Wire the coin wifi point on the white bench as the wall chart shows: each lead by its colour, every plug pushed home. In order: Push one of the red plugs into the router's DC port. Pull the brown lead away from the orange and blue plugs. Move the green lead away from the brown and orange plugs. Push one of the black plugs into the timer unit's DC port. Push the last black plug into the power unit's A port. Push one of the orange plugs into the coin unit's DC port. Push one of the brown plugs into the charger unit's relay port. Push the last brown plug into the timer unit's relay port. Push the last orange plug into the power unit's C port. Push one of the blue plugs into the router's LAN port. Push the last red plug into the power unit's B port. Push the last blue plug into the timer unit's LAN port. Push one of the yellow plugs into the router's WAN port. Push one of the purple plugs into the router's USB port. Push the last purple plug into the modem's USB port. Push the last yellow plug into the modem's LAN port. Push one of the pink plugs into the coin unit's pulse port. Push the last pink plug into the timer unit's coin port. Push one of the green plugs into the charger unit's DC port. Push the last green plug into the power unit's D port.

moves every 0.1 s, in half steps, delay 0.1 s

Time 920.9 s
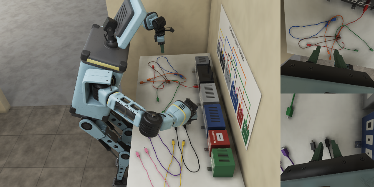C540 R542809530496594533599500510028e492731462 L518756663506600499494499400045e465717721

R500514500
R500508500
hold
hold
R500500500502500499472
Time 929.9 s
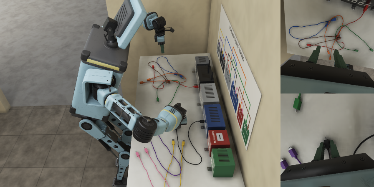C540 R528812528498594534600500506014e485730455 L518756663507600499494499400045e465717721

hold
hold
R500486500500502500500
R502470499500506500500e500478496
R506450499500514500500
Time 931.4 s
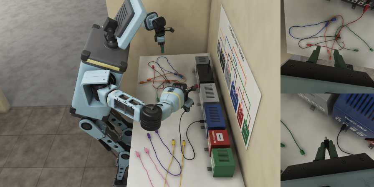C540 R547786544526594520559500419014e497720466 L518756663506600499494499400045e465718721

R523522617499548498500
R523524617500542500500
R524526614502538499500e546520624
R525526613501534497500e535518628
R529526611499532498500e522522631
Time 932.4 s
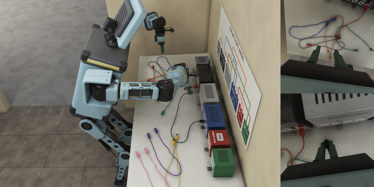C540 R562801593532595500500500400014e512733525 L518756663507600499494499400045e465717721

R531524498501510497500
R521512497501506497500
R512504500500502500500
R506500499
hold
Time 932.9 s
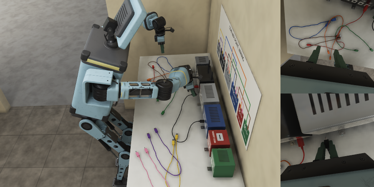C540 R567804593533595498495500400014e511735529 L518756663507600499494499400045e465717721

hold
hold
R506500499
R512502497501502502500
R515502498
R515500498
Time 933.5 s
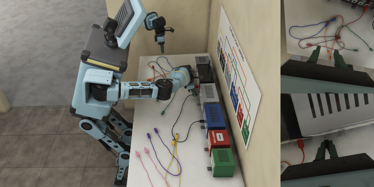C540 R569804592532595498494500400014e511735530 L518756663507600499494499400045e465717721

R516500500
R519500500
R522500498
R524500497
R522500498
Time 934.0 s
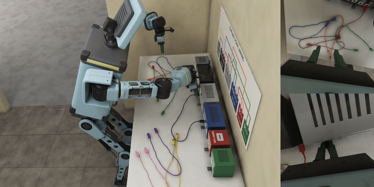C540 R571804592530595498494500400014e510736534 L517756663507600499494499400045e464717721

R515500498
R506500499
R497500499
hold
R496500500
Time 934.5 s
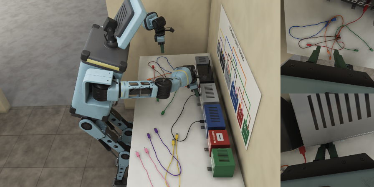C540 R572805592532595499494501400014e510736532 L518756663507600499494499400045e465717721

hold
hold
R500500500500500500500
hold
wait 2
R500500500500500500514 L497504507502508499483
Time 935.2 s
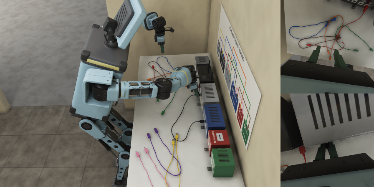C540 R572805592532595499494501400014e510736532 L518756663507600499494499400045e465717721

R497498499 L493510516501518497500
R491488501498500501500 L490518529500534496500
R484472500 L485526541499552494500
R474454492501500502500 L480534552499564494500
R464444479501500502500 L478538557498572492500
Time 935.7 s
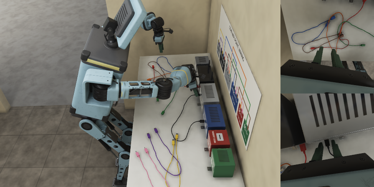C540 R570800592532595498494500400028e512733528 L515761670509599496464499407028e451716725

R455444452500500504500 L477538560496576493500
R446450425500500507500e508466400 L476538561496576493500
R443458404500500507500e499466384 L475540559497576495500
R442462395501500509500e488472382 L475540559495576496500
R441462393499500510500e477476383 L475538559493576497500e464496498
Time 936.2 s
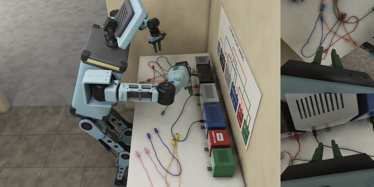C540 R555786572528596499495501400028e512725501 L508773688507598483409499458028e432712726

R440464391499500510500e470478387 L473540560493576497500e476502498
R439464394499500510500e461478388 L473540560495576499500
R440462391501502509500e452478391 L471540561496578500500
R440462391501502509500e443478397 L471538561494578501500
R440462391499500510500e433478400 L470540562492576502500
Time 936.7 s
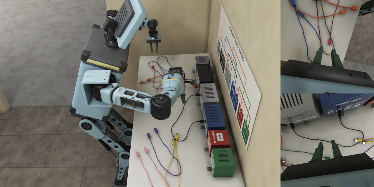C540 R539776543521598499494501400028e501719471 L500783704492597475404500527028e429713726

R440462391499500510500e425480405 L471540564493576504500
R440462391499500510500e416480410 L472538563496576505500
R438464392500500512500 L474536558496570505500
R438462392502500511500 L477530551498558504500
R438462392501500509500 L483522538499542503500
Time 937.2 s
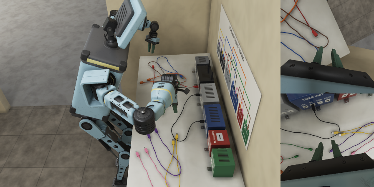C540 R524766517514599500494500400028e477714448 L494793719475595479436500577028e435714726

R441462393501500509500 L489514525499528503500
R446466402501500509500 L494508513501516502500
R452470415500500507500 L499504505501508502500
R464478440499500505500
R477486462499500505500 L501500502
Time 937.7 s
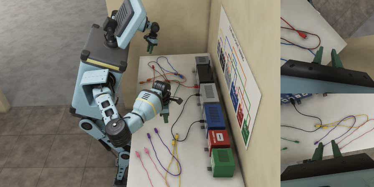C540 R510757492509600500494501400028e452714436 L492796723470594484452500588028e437715726

R491494482
hold
hold
hold
B500499500
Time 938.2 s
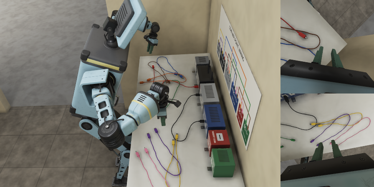C540 R508756488507600500495500400028e450714436 L492795723470594484452499588028e437715726

B500496500
B500492500
B500487500
B500482500
B500478500
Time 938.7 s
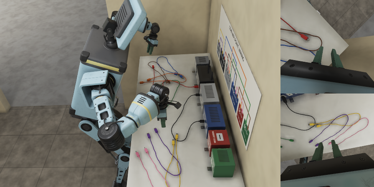C540 R508756482506600499494500400028e450714430 L491796717470594484452500588028e436715721

B500475500
B500472500
B500469500
B500466500
B499465500
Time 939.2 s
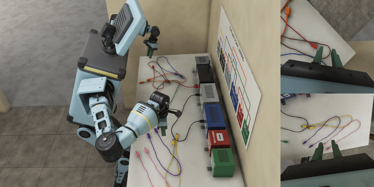C540 R507756465506600499494500400028e449714415 L491796701470594484452500588028e436715705

B499463500
B500462500
B500462500
B500463500
B500464500
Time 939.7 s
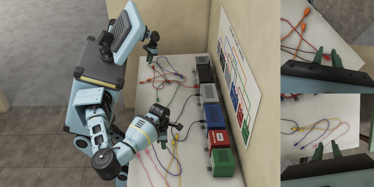C540 R506756447506600500494500400028e448714394 L490795682470594484452499588028e434715685

B500465500
B499466500
B499468500
B500471500
B500475501
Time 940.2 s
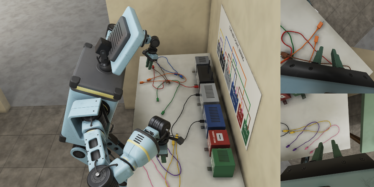C540 R505756429507600500494500400028e447714377 L488795664470594484452499588028e433715667

B500479501
B500483500
B500487499
B500491500
B500495500
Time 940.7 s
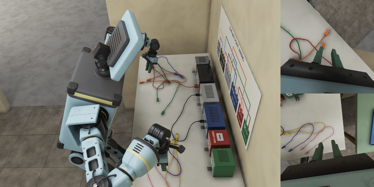C540 R504756420506600500495500400028e447714368 L488795656470594484452499588028e433715658

hold
hold
hold
hold
hold
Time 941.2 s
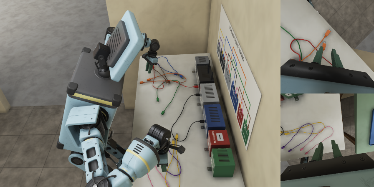C540 R504756420506600499495500400028e447714368 L488796656470594484452500588028e433715658

L501510497502502496493
L501524495506502490500
L501542490509504483500
L502554487509504480500
L501554490507504484500
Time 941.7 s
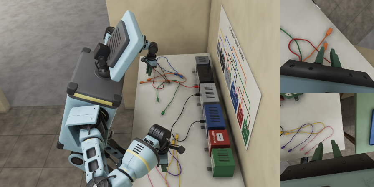C540 R504756420506600500495500400028e447714368 L488804654479597490454499589021e431714658

L502546496
L502534499501500497500
L500522500
L500510500
L500504500
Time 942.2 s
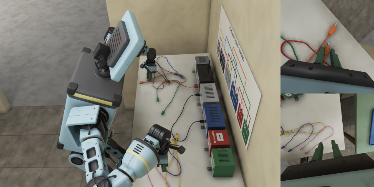C540 R504756420506600499495500400028e447714368 L488812653483598491454500589021e433715658

hold
hold
L500500500500500500479
hold
hold
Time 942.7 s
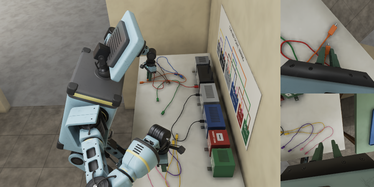C540 R504756420506600499495500400028e447714368 L488812653483598491454500589014e433715658

hold
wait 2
L500488500500498500500
L502470499500494500500
L504448500500488500500
L511432503500482500500
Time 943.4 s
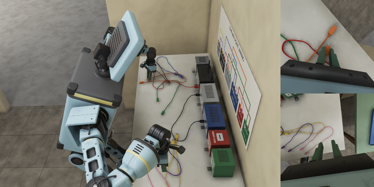C540 R504756420506600499495500400028e447714368 L489806653483598491450500587014e430714658

L529422506500476500500
L550418510500472500500
L571416514498466501500
L585416517498462501500
L590416518500462500500
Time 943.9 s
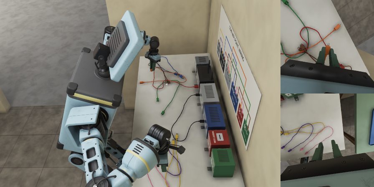C540 R504756420506600499495500400028e447714368 L503784656486598486428500569014e435714658

L591414516500460500500
L592416513500458500500
L593420503500454500500
L593436480502442499500e578502482
L589454454502432499500e563494481
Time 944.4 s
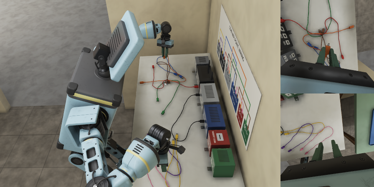C540 R504756420506600499495500400028e447713368 L526764658492598481408500538014e456718655

L571488423502430499500
L547522400499432498500
L523546391499440498500
L509556390497446499500
L503558389497452499500
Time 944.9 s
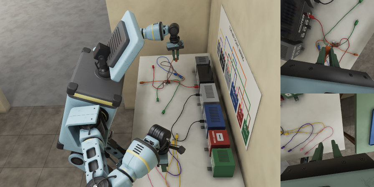C540 R504756420506600499495500400028e447714368 L540768632505598482403500474014e461719653

L502556387497456499500
L502552382497460499500
L502546382497462499500e531514486
L506540380497464499500e545516478
L508534381497466499500e555516472
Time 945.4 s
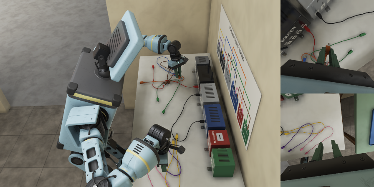C540 R504756420506600499495500400028e447713368 L541780604511598484418500443014e468724650

L507532379498470501500
L509524378500472500500
L511518377500474500500
L511516377498476501500
L511516377497478499500
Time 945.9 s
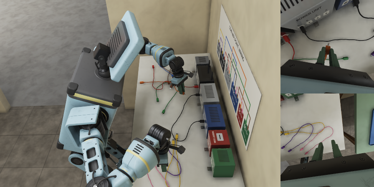C540 R504756420507600499495500400028e447714368 L543787571515598488436500423014e488731636

L511516377499478498500e570520419
L511516377500478500500e569516408
L512514376498478501500e563518402
L511516377498478501500e554520396
L511514377499478498500e547520391
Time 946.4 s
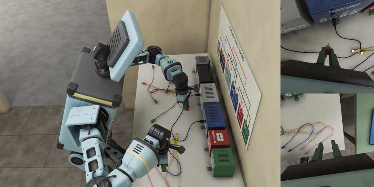C540 R504756420506600499495500400028e447714368 L546792538516598491453500412014e505736610

L511514377499478498500e539516386
L509518378500478500500e531516379
L512514379499478498500e520510377
L511516382499478498500e510508376
L515518396499480498500
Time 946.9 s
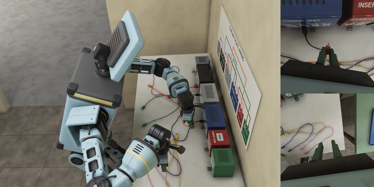C540 R504756420507600499495500400028e447713368 L549796505519598495473500404014e513740577

L517522415500480500500
L526528445500480500500
L533536473499480498500
L535534493497484499500
L532522499499490498500
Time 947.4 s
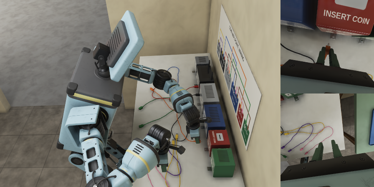C540 R504756420506600499495500400028e447713368 L556803488519598499491500400014e510742557

L522510501
L512504500500498500500
hold
hold
L501500502
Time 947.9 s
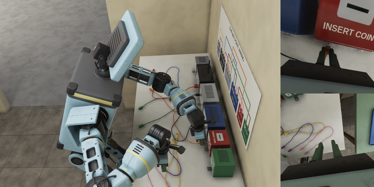C540 R504756420506600499495500400028e447713368 L560805488519598499495500400014e509742555

hold
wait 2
L505500501501502497500
L511500503
L513500502
L513500499
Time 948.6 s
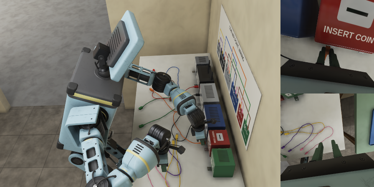C540 R504756420506600499495500400028e447713368 L562805489521598499494500400014e509742554

L518498499
L521500499
L525502499
L526502501
L523502500
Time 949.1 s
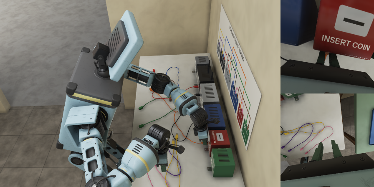C540 R504756420507600499495500400028e447713368 L565805488519598499494500400014e509741550

hold
L507502500499500494500
L501502502
L498502501
hold
